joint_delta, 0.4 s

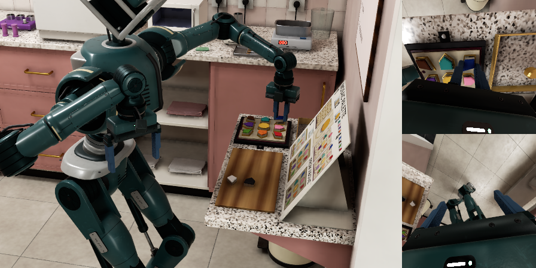R joints 128 89 -94 134 -64 114 -96, 255 -341 228, -1 0 -100, -55 -83 0, 110. L joints 107 70 -118 99 93 -78 112, 438 403 48, 0 1 -100, 100 -9 0, 25. Torso joints 380. Base. Camera 837 -1337 896, -33 82 -46, 93 38 0

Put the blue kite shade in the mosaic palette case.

L490498499499496511502490
